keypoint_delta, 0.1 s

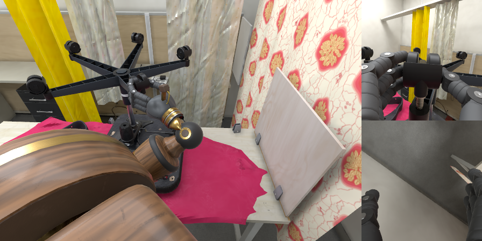R 534 265 -100, 0 100 0, -67 0 74, 126, tips 0 -75 145, 23 74 147, 0 74 147, -23 74 147. L -129 301 532, -65 -26 71, 74 0 68, 40, tips 0 30 144, 23 -28 146, 0 -28 146, -23 -28 146. Camera 814, 0 65 76, 100 0 0

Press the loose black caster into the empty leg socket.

R500500500 L500504500490500491511500510t500468487i500519494m500518495r500519495
